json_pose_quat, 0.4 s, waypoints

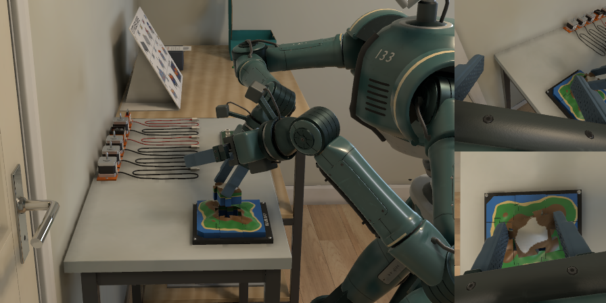R 424 9 90, 52 10 -85, 19 -98 0, 57. L 448 237 246, 70 -60 -40, -68 -73 -10, 110. Base. Camera 481 1353 673, -4 -93 -35, -100 5 0
{"right": {"position": [0.424, 0.009, 0.090], "rotation": [0.025, -0.958, -0.090, -0.272], "gripper": 0.057}, "left": {"position": [0.448, 0.237, 0.246], "rotation": [0.163, 0.767, -0.331, 0.525], "gripper": 0.110}, "base": [0.000, 0.000, 0.000]}

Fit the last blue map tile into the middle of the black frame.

{"right": {"position": [0.421, 0.022, 0.081], "rotation": [-0.001, -0.962, -0.006, -0.273], "gripper": 0.048}, "left": {"rotation": [0.164, 0.767, -0.331, 0.525]}}
